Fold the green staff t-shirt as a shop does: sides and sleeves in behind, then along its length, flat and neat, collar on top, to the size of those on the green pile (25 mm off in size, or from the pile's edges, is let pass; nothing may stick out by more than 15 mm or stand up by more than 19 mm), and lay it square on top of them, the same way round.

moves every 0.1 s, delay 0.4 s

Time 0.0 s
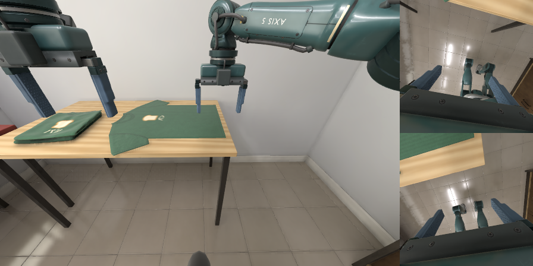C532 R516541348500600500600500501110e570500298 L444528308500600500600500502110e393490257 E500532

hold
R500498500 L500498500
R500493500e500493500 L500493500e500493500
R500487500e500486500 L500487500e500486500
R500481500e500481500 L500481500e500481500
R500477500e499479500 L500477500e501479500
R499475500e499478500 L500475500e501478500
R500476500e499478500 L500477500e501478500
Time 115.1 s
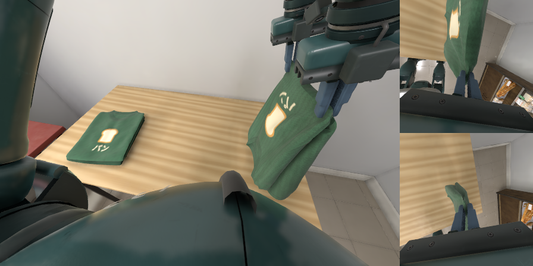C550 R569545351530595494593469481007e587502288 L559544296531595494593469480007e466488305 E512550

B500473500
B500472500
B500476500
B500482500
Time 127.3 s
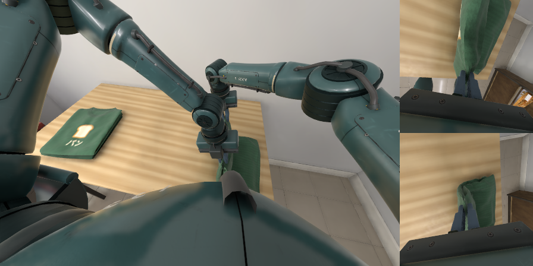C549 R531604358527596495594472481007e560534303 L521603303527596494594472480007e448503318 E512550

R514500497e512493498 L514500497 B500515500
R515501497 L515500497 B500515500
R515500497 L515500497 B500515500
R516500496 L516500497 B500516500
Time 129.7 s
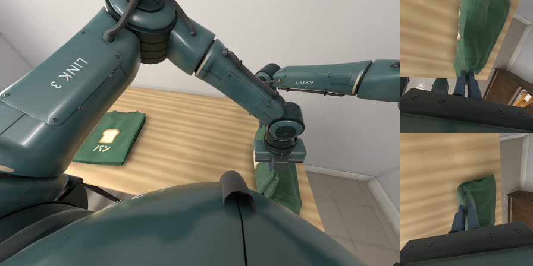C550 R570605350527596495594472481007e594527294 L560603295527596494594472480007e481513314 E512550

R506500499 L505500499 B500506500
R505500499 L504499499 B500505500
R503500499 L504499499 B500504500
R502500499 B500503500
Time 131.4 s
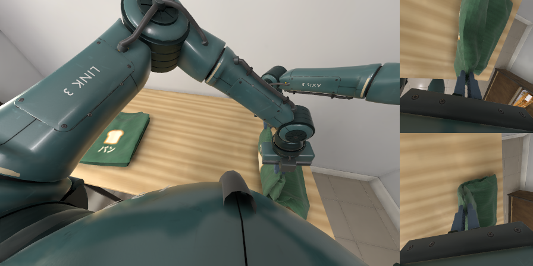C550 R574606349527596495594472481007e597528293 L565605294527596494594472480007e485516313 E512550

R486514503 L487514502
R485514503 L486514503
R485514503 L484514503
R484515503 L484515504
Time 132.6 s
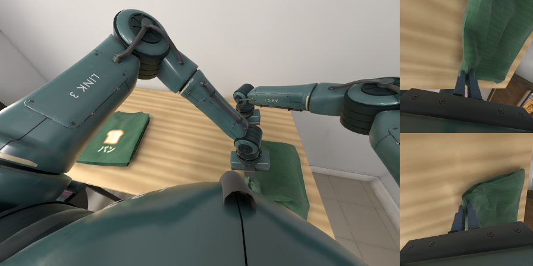C550 R556624353527596494594472481007e581540300 L547622298528596494594472480007e475522319 E512550

R484511502 L484513502e482515507
R485510503 L485511503e485513505
R486510502 L486510503e486514504
R487508502 L486509502501500501500e484517504
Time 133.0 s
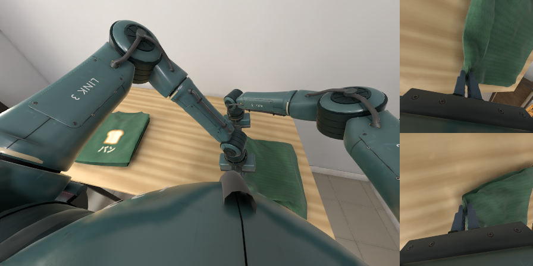C550 R548630354527596494594472481007e572546302 L539628299528596494594472480007e469527322 E512550

R489508502 L487508502e483514504
R490506502 L490507502e487511503
R491505501 L492506501e489511501
R493504501 L493505500e490509501
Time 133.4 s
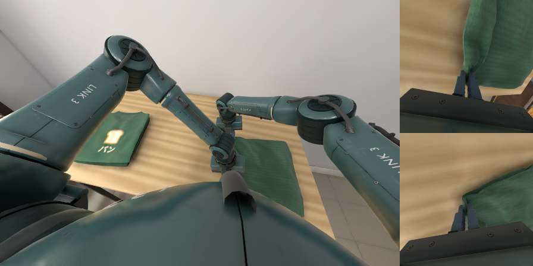C550 R542634355527596494594472481007e565550302 L533633300528596494594472480007e462533325 E512550

R497502501 Le493504501
hold
L500500500
hold
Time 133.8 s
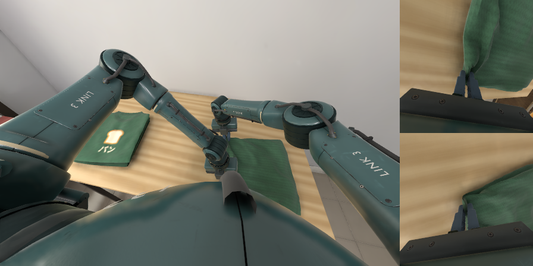C549 R537637356528596494594472481007e559554302 L528636301528596495594472480007e455539326 E512550

hold
hold
hold
hold
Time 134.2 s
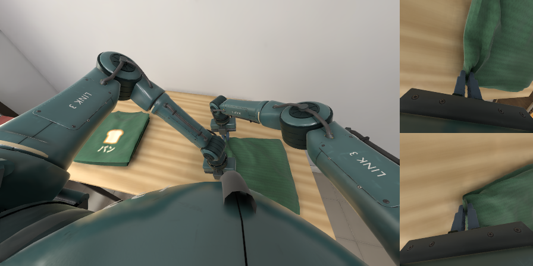C550 R536637356527596495594472481007e558554302 L527636301528596495594472480007e454540326 E512550

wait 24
R499500500500500500505 L500500501499500500505
hold
R500500500500500500504 L499500500500499500505
R500500500
R500500501500500500508 L499499500500500500508
R499500501
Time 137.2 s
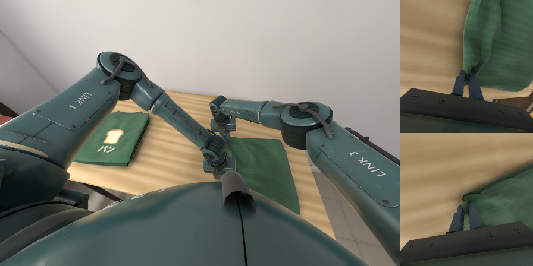C549 R536637356527596495594472481012e558554302 L527636302528596494594472480012e454540326 E512550

hold
hold
R500500500500500500508 L500500500500500500508
hold
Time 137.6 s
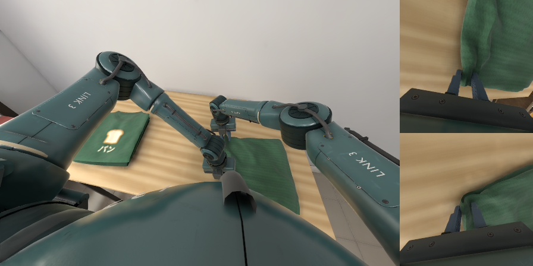C549 R536637356527596495594472481024e558554302 L527636301528596494594472480024e453540326 E512550

hold
hold
hold
hold
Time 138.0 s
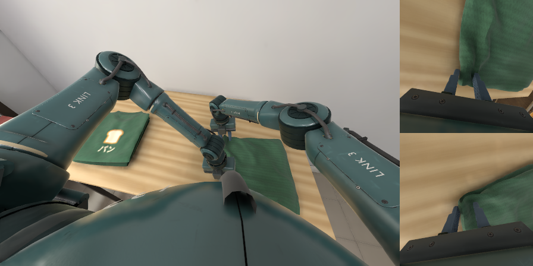C550 R536637357527596495594472481032e557554302 L527636302528596494594472480032e453539326 E512550

R498499500 L498499501500500500503
R496498500500500500503 L496499501500500500504
R494497501 L494498501
R494496502500500501504 L494496501500500501500
R494495502 L493494501
R494493502 L494493501500500501503
R493491501501500501500 L494491501
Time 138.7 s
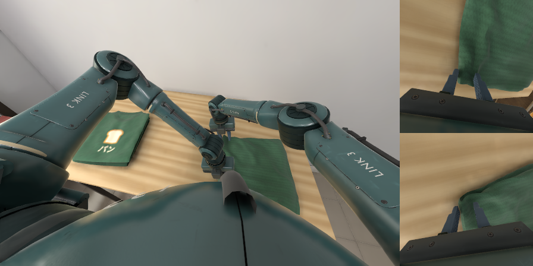C550 R535637357527596495594472481035e557554302 L526636302528596494594472480036e452539326 E512550

R494489501501500501504 L495489501500500501500
R497487501500500502500 L496487501501500502500
R497486500500500502500 L498486500501500502504
R499484500501500503500 L500484500500500503500e503484499
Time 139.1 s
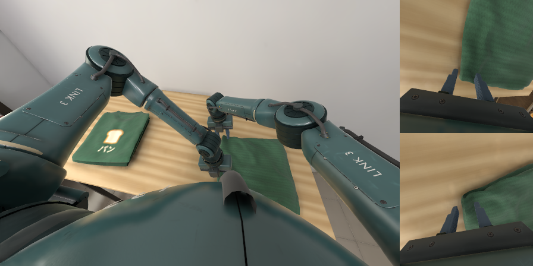C550 R532635357527596494594473481037e555553302 L523633302526596494594473480039e450537326 E512550

R500482500501500504504 L500482500500500504500e507482498
R502480500501500506500 L502479499501500505500
R503479499501500507500 L503478499501500507504
R503477500501500507500 L504477499501500508500
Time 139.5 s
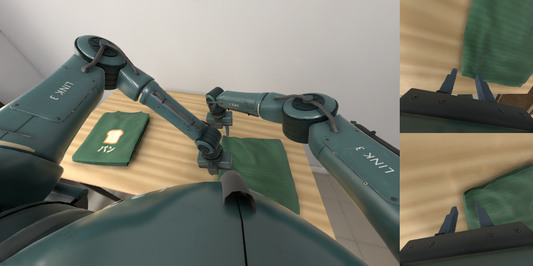C550 R530629358524597495595475480041e557549302 L521628303524597495595475480043e448532326 E512550

R503477499501500508503 L505477499501500507500
R503479499501500508500 L504478499501500507500
R504481499501500507500 L504480498501500507503
R504484499501500506500 L504483498501500506500
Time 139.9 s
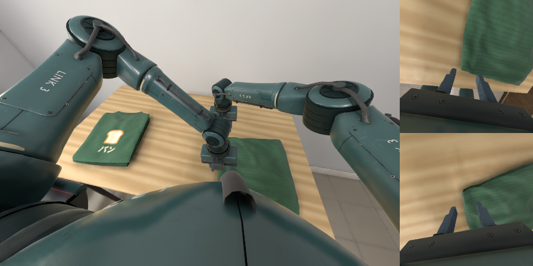C550 R531620357515599498597485480045e566543303 L522619303514599497597485480047e452525325 E512550

R503487500501500504500 L504487499501500504500
R501493500501500502500 L502493500501500502500
R500498500500500501503
hold
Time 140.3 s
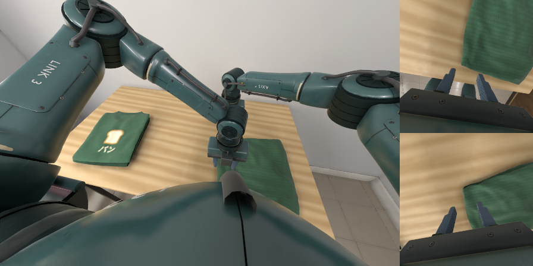C550 R532611357503600499598497480048e576537302 L523609302504600499598496479050e457519323 E512550

hold
hold
hold
B500499500
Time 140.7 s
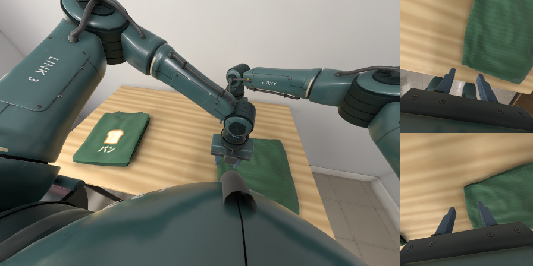C550 R533608357500600500598500480051e579536301 L524607302501600500598499479050e459517322 E512550

B499495500
B499489500
B498483500
B498477500
R501500500 B497473500
B497470500
B496468500
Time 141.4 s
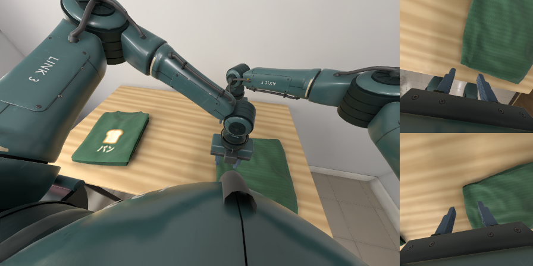C550 R533608357500600500598500480051e580536301 L524607302501600500598499479050e459517322 E512550

B496466500
B496465500
B496466500
B496468500
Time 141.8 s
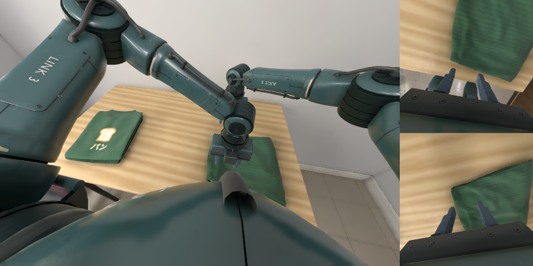C550 R533608357500600500598500480051e579536301 L524607302501600500598499479050e459517322 E512550

B497470500
B497473500
B497476500
B498482500
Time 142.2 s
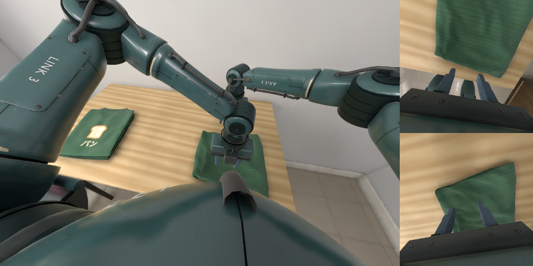C550 R533608357500600500598500480051e579536301 L524607302501600500598499479050e459517322 E512550

B499487500
B499493500
hold
hold
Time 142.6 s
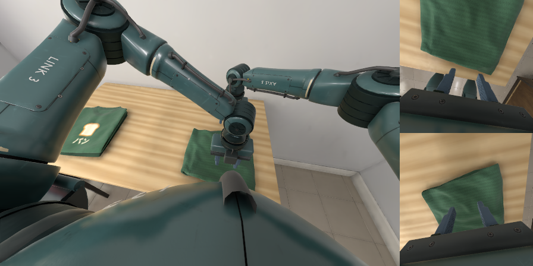C550 R533608357500600500598500480051e579536301 L524607302501600500598499479050e459517322 E512550

hold
hold
hold
hold
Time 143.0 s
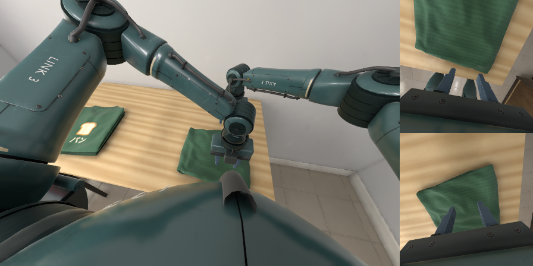C549 R533608357500600500598500480051e579536301 L524607302501600500598499479050e459517322 E512550

hold
R500502500 L500502500
R500507500e500507500 L500507500e500507500
R500515500e500516500 L500515500e500515500
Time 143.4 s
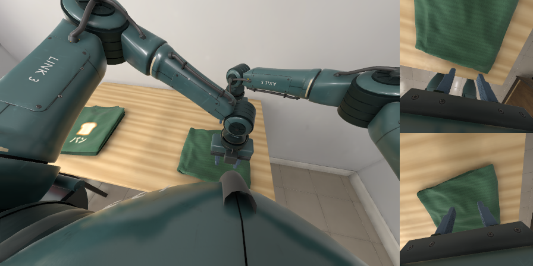C549 R533608357500600500598500480051e579536301 L524607302501600500598499479050e459517322 E512550

R500522500e500521500 L500522500e500521500
R500523500e500522500 L500523500e500522500
R500520500e500521500 L500520500e499521500
R500514500e500515500 L500513500e499515500
Re499507501 L500505500
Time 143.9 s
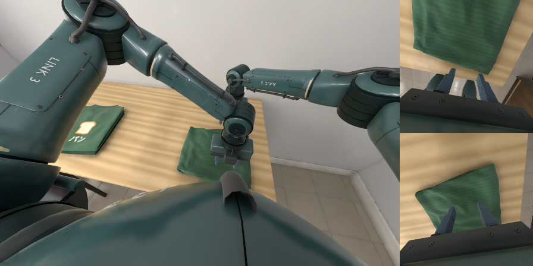C549 R533609357500600500598500480051e579536301 L524607302501600500598499479050e459517323 E512550

L500501500
hold
hold
hold
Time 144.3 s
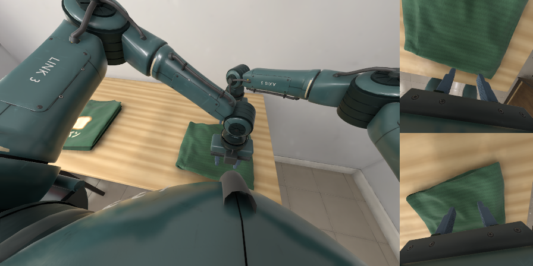C550 R533608357500600500598500480051e579536301 L524607302501600500598499479050e459517322 E512550

R504501502 L503500498
R508500504501500500500 L507500497
R510500505 L510500496
R512501505501500500500 L511501495500500500503
R514501506502500499500 L512502494
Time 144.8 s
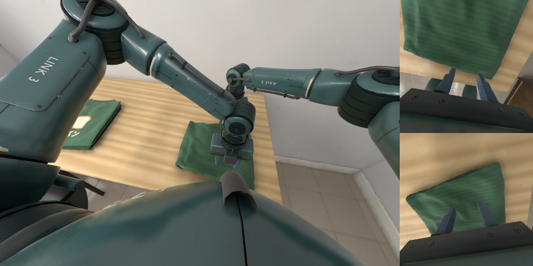C550 R533608357500600500598500480051e579536301 L524607302501600500598499479050e459517322 E512550

R515502508502500499503 L513502493
R515502508502500500500 L514502493500500499500
R516503508502500500500 L514503493
R517503508503500499500 L514504493
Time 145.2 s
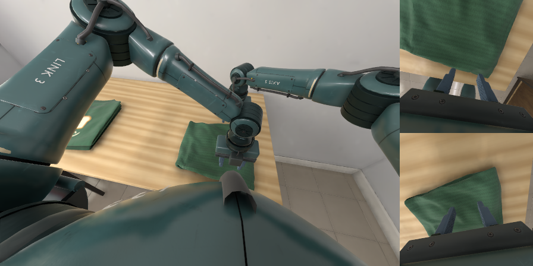C550 R537608359500600501598500480051e581536300 L528607300501600500598499479050e463517322 E512550

R517504508 L514504492e514502496
R515505508502500500500 L514505493500500499503e515502495
R515505507503500500500 L513506493
R514505507503500499503 L511507494
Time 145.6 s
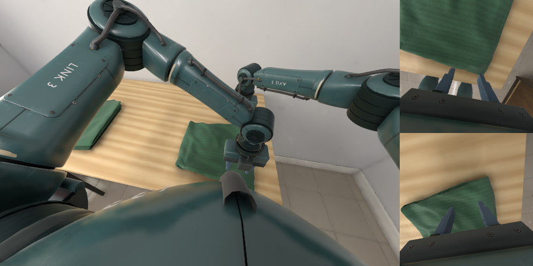C550 R544609362501600505598500480054e584537299 L534608297502600500598498479053e469519321 E512550

R512506506502500499500 L510507494
R511508505 L508509495
R510510504 L507511495
R509512504 L506512496
